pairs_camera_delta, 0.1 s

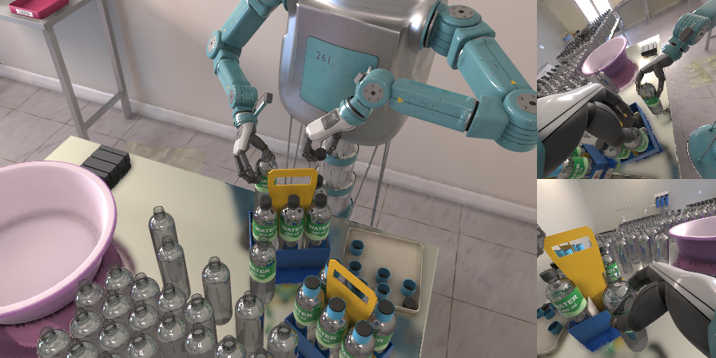R -9 -21 1227, 62 78 5, -64 54 -55, 51, tips 14 14 124, 21 80 125, 4 81 126. L 124 -64 1106, 5 57 82, 97 -21 9, 20, tips 15 -29 124, 22 -64 125, 3 -64 125. Base. Camera 1003, 2 -71 -71

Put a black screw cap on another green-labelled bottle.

R: position x=+0 y=-1 z=+0 rotation rx=+0.0 ry=+0.0 rz=-0.1 grip=-15 thumb thumb_x=+3 thumb_y=+23 thumb_z=-4 index index_x=+0 index_y=-15 index_z=-2 middle middle_x=+0 middle_y=-9 middle_z=-2 | L: position x=-38 y=-18 z=+2 rotation rx=+1.2 ry=-5.9 rz=-7.6 grip=-15 thumb thumb_x=+2 thumb_y=-19 thumb_z=-6 index index_x=-2 index_y=+13 index_z=-4 middle middle_x=+1 middle_y=+8 middle_z=-3 | base forward=+0 left=+0 turn_left=+0.0
